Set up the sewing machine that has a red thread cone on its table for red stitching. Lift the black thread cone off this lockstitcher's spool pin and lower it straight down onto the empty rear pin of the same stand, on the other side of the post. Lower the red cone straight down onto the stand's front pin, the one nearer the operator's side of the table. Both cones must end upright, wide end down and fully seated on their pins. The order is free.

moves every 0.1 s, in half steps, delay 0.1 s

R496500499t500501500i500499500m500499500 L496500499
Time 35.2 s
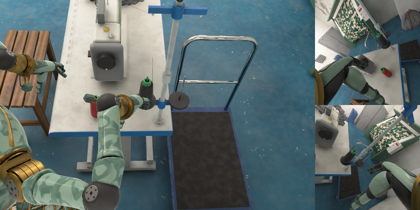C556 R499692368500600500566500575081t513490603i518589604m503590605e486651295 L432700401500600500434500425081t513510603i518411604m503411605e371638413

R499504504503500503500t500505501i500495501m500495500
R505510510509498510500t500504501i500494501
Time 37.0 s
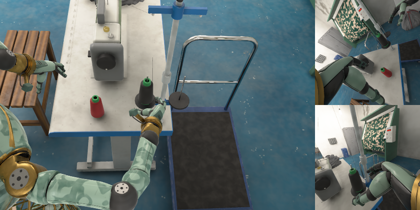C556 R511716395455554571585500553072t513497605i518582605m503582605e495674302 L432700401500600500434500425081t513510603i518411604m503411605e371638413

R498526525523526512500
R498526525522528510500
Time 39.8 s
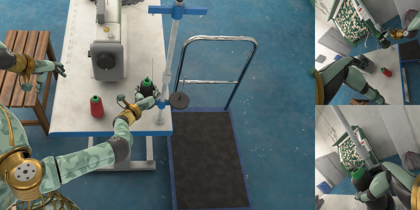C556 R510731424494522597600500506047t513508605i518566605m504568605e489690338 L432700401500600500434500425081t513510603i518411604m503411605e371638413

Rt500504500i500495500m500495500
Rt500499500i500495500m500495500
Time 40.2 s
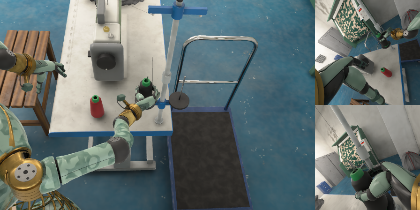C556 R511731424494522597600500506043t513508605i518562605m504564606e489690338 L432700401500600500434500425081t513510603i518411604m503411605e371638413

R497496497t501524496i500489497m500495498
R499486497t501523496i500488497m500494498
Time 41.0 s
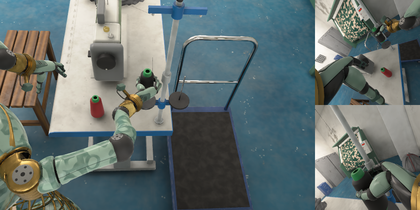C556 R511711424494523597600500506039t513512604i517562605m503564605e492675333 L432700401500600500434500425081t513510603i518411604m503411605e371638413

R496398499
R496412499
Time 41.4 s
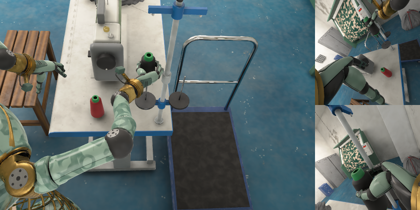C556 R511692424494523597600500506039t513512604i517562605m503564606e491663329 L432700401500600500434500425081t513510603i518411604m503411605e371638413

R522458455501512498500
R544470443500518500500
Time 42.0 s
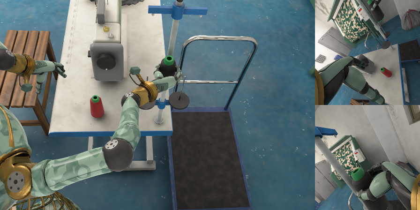C556 R532685411513523596599500487039t513512604i517562605m503564606e491659322 L432700401500600500434500425081t513510603i518411604m503411605e371638413

R576512549500508500500
R550512557501502498500
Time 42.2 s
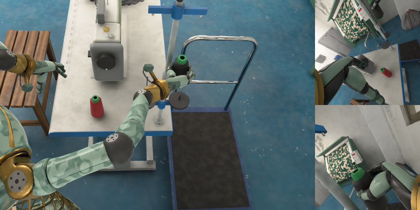C556 R541686417516523596599500484039t513512604i517562605m503564606e490662330 L432700401500600500434500425081t513510603i518411604m503411605e371638413

R525512551501498498500
R507512536500496500500
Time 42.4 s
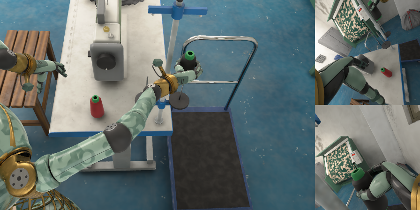C556 R545688423515523596599500485039t513512604i517562605m503564606e488667337 L432700402500600500434500425081t513510603i518411604m503411605e371638413

R497512520
R494508506
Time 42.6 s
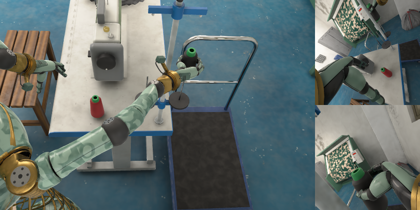C556 R546689426514523596599500486039t513512604i517562605m503564606e487669341 L432700401500600500434500425081t513510603i518411604m503411605e371638413

hold
hold
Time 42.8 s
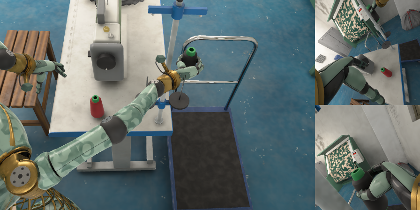C556 R546689427514523596599500486039t513512604i517562605m503564606e486670342 L432700401500600500434500425081t513510603i518411604m503411605e371638413

hold
hold
hold
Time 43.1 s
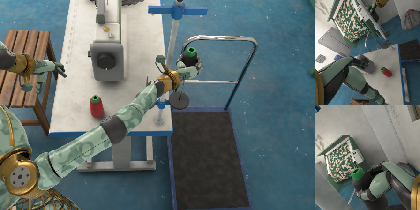C556 R546689427514523596599500486039t513512604i517562605m503564606e486670342 L432700401500600500434500425081t513510603i518411604m503411605e371638413

R492500493
R489500490
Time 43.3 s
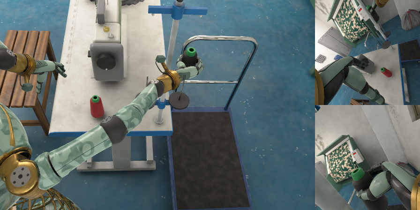C556 R545690427514523596599500486039t513512604i517562605m503564606e486670342 L432700401500600500434500425081t513510603i518411604m503411605e371638413

hold
hold
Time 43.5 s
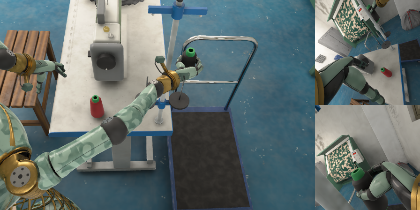C556 R545690426514523596599500486039t513512604i517562605m503564606e487669341 L432700401500600500434500425081t513510603i518411604m503411605e371638413

hold
R495502496
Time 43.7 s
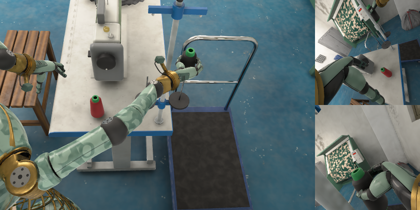C556 R545690426514523596599500486039t513512604i517562605m503564606e487669341 L432700401500600500434500425081t513510603i518411604m503411605e371638413

R496506499
R498512499498498499500
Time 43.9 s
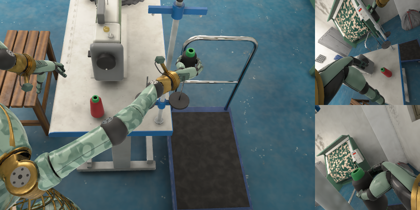C556 R545690426514523596599500486039t513512604i517562605m503564606e487670342 L432700401500600500434500425081t513510603i518411604m503411605e371638413

R497518497
R494524494
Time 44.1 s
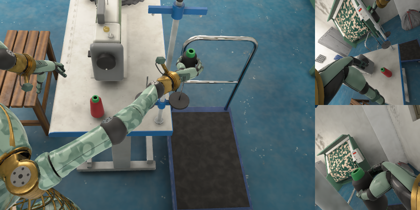C556 R546692427513524596599500487039t513512604i517562605m503564606e486672343 L432700401500600500434500425081t513510603i518411604m503411605e371638413

R494536492
R494544492
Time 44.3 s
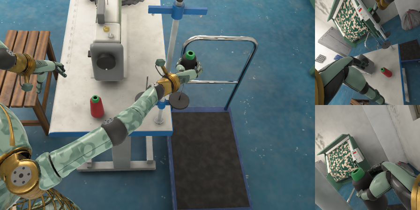C556 R546696427513524596599500487039t513512604i517562605m503564606e487675343 L432700401500600500434500425081t513510603i518411604m503411605e371638413

R494530494
hold
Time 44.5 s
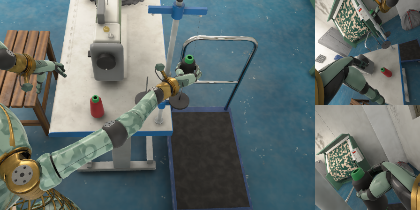C556 R546700427513524596599500487039t513512604i517562605m503564606e487678343 L432700401500600500434500425081t513510603i518411604m503411605e371638413

hold
hold
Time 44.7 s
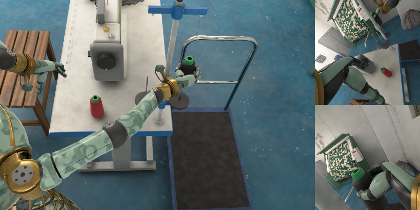C556 R546700427513524596599500487039t513512604i517562605m503564606e487678343 L432700401500600500434500425081t513510603i518411604m503411605e371638413

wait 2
R494496494
hold
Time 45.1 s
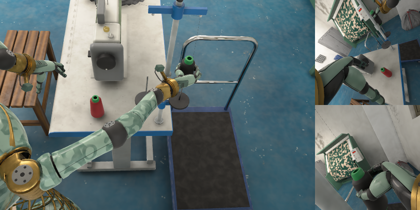C556 R546700427513524596599500487039t513512604i517562605m503564606e487678343 L432700401500600500434500425081t513510603i518411604m503411605e371638413

hold
R494498494
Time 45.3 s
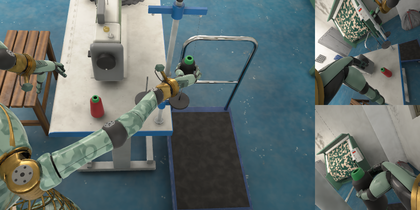C556 R546700427513524596599500487039t513512604i517562605m503564606e487677343 L432700401500600500434500425081t513510603i518411604m503411605e371638413

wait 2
R493506496e495516509 L496508499e503512503
R493518496e495530509 L496520499e503524503
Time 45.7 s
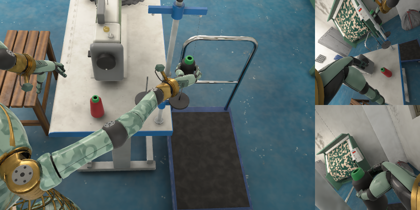C556 R546700427513524596599500487039t513512604i517562605m503564606e487678343 L432700401500600500434500425081t513510603i518411604m503411605e371638413

R494532494e496542507 L496534499e503538503
R494544494e496552507 L498546499e507546504
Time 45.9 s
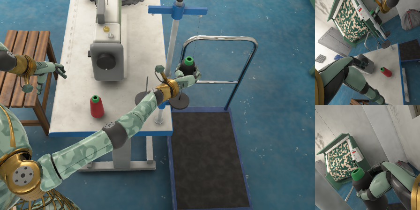C556 R546703427513524596599500487039t513512604i517562605m503564606e487682343 L432703401500600500434500425081t513510603i518411604m503411605e371642413

R493552496e495558509 L499552497e509548505
R494548494e495554509 L497548497e507546504
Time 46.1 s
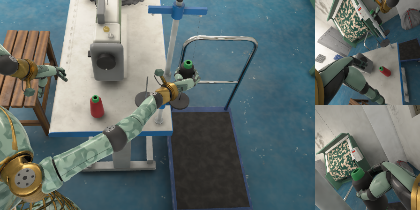C556 R546708427513524596599500487039t513512604i517562605m503564606e487688343 L432709401500600500434500425081t513510603i518411604m503411605e372647413

R494542494e495548509 L497542497e503544503
R494536494e495546509 L496540499e501544503
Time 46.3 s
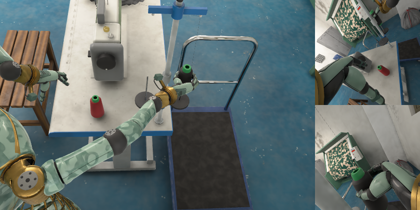C556 R546714427513524596599500487039t513512604i517562605m503564606e486692343 L432714401500600500434500425081t513510603i518411604m503411605e372651413

R491538495e495550509 L496542499e503546505
R494540494e496550507 L496540499e503546505
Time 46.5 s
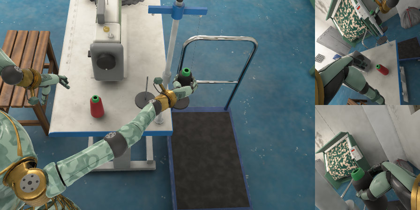C556 R546718427513524596599500487039t513512604i517562605m503564606e486697343 L432719401500600500434500425081t513510603i518411604m503411605e372656413

R494540494e496548507 L498538499e503544503
R493536496e496546507 L499538497e503544503
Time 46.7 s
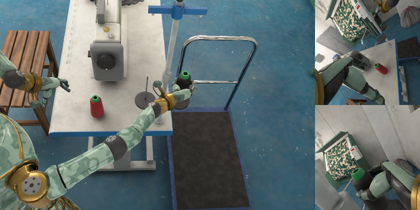C556 R546723426513524596599500487039t513512604i517562605m503564606e487701343 L431723401500600500434500425081t513510603i518411604m503411605e372660413

R494538494e496546507 L497540497e503544503
R494534494e496544507 L496536499e501544503
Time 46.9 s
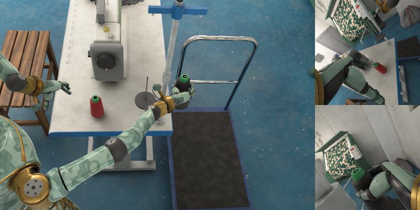C556 R546727427513524596599500487039t513512604i517562605m503564606e487706343 L432727401500600500434500425081t513510603i518411604m503411605e372665413

R494524494e496536507 L496526499e496540501
R493510496
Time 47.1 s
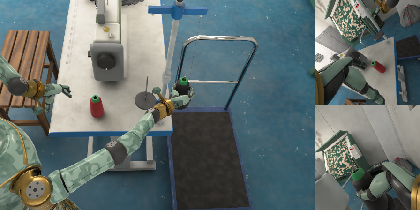C556 R546731426513524596599500487039t513512604i517562605m503564606e487709343 L432731401500600500434500425081t513510603i518411604m503411605e371669413

hold
hold
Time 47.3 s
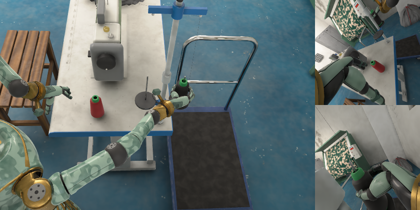C556 R546731426513524596599500487039t513512604i518562605m503564606e487709343 L431732401500600500434500425081t513510603i518411604m503411605e371670413

hold
hold
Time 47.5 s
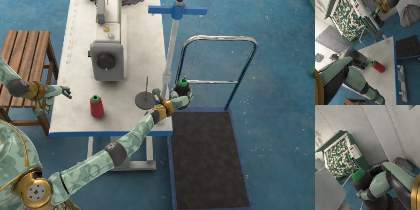C556 R546731427513524596599500487039t513512604i518562605m503564606e486709343 L431732401500600500434500425081t513510603i518411604m503411605e371670413

R494500494t501518497i500488497m500492498 L506508506497492495500t500497501i500503501m500503500
R494500492t500507499i500495499m500497499 L514514515493486489500t500495501i500505501m500505500
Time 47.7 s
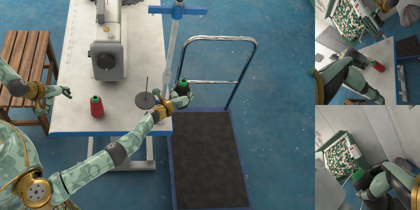C556 R545731426513524596599500487039t513512604i518562605m503564606e487709343 L432732402501600499436500424081t513510603i518412604m503411605e372670413

Rt500499500i500501500m500501500 L518520523488480485500m500505500
R496500492t500499500i500502500m500502500 L519522525487476481500t500495500i500504500m500505500
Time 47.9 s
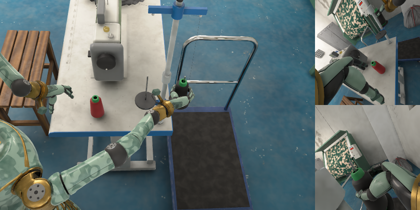C556 R546731426513524596599500487042t513510604i518563605m503565606e487709343 L435734404507600495441500419078t513506604i518416605m503415605e372672415

R493498483t500498500i500503500m500503500 L518524527486474478500t500491501i500505501
R491494470t500497500i500504500m500504500 L516524527487474477500t500498500i500502500
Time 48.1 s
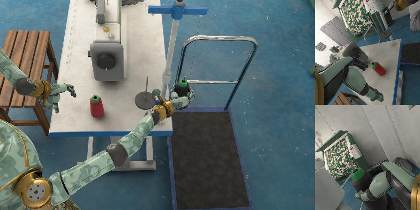C556 R545731425513524596599500487045t513509604i518565605m503567606e488708341 L437737407515598490450499414072t513502605i518418606m503417605e373674417

R489490450t500490500i500514500m500511500 L517522525489476475500
R488490430t500490500i500515500m500512500 L515520524490478473500
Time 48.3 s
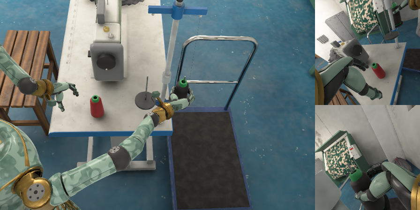C556 R545730420513524596599500486052t513506605i518570606m503571606e491705335 L440739411525596488458500409070t513501605i518419606m503418605e373677419

R485494415500500500500t500493500i500511500 L511520523490478473500
R483496408i500503500 L509522522491478472500
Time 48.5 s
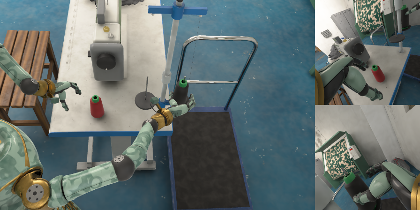C556 R543730411514524596599500486067t513499605i518580606m503578606e494702325 L442742413536592487466500406072t513502605i518419605m503418605e372680422

R486496423 L509522524491480472500
R489500446 L509522524493480470500
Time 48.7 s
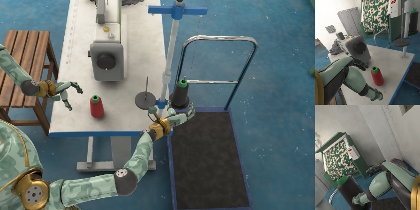C556 R542729402514524596599500486069t513498604i518580606m503580606e495701316 L443744416546588486473499404072t513503604i518419605m503418605e372684424

R493502472 L508522526494480468500
L508522526494482468500
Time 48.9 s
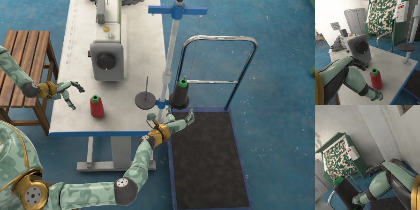C556 R542729399513524596599500486069t513498604i518580606m503580606e495701312 L445746419557581488480500402072t513503604i518419605m503418605e371689426

L507522523496482469500
L504520520496482469500
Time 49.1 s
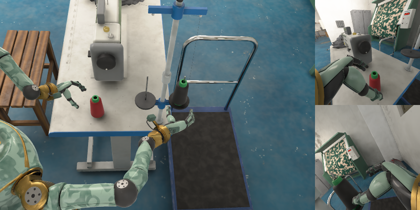C556 R542730399513524596599500486069t513498604i518580606m503580606e495701312 L446748422567574491487500401072t513503604i518419605m503418605e371694428

L504520520498484468500
L504520520499484466500
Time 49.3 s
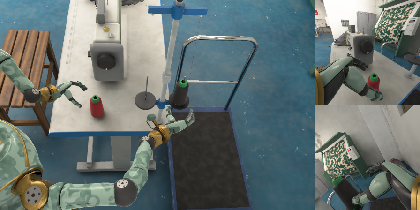C556 R542730399513524596599500486069t513498604i518580606m503580606e495701312 L447750424576565495493500400072t513503604i518419605m503418605e371700429

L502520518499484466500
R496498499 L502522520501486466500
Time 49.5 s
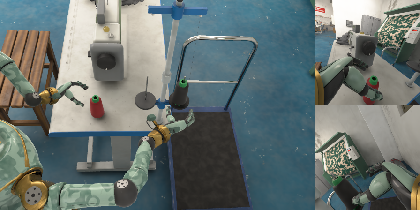C556 R542729399513524596599500486069t513498604i518580606m503580606e495701312 L448752426584555500500500400072t513503604i518419605m503418605e371705430

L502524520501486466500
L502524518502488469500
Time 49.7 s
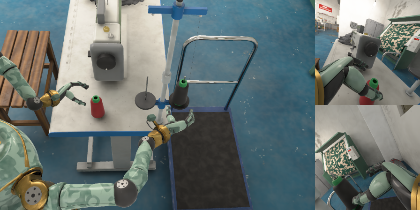C556 R542729399513524596599500486069t513498604i518580606m503580606e495701312 L449755429590544504505500400072t513503604i518419605m503418605e372711430

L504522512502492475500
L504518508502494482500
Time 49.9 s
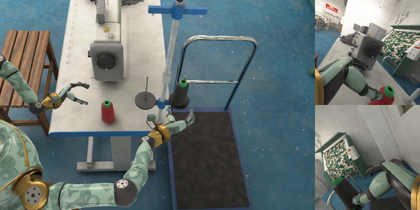C556 R542729399513524596599500486069t513498604i518580606m503580606e495701312 L450757431593535508508500400072t513503604i518419605m503418605e373716430

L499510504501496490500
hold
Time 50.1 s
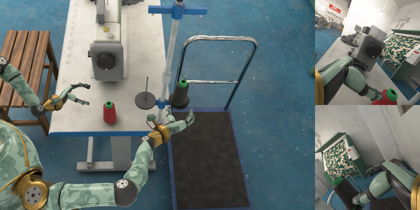C556 R542729399513524596599500486069t513498604i518580606m503580606e495701312 L450758431595531509510500400072t513503604i518419605m503418605e374718430

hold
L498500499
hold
